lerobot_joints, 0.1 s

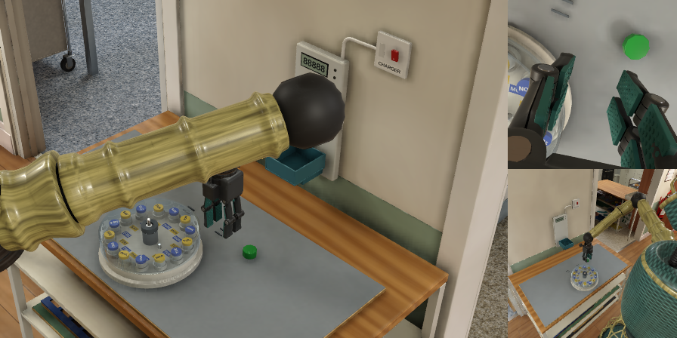R joints 111 39 43 111 -85 -53 -113, 673 -203 116, -1 0 -100, -6 -100 0, 46. Torso joints 703. Base. Camera -396 -1066 1243, 66 48 -58, 60 -80 2
{"j1.pos": 110.7, "j2.pos": 39.4, "j3.pos": 42.5, "j4.pos": 111.2, "j5.pos": -85.2, "j6.pos": -53.1, "j7.pos": -113.2, "grip.pos": 41, "t1.pos": 702.7, "forward.pos": 0.0, "left.pos": 0.0, "turn_left.pos": 0.0}

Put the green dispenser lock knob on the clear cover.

{"j1.pos": 108.6, "j2.pos": 40.8, "j3.pos": 42.1, "j4.pos": 107.3, "j5.pos": -85.2, "j6.pos": -52.4, "j7.pos": -127.0, "grip.pos": 41, "t1.pos": 703.3, "forward.pos": 0.2, "left.pos": 0.0, "turn_left.pos": 0.0}
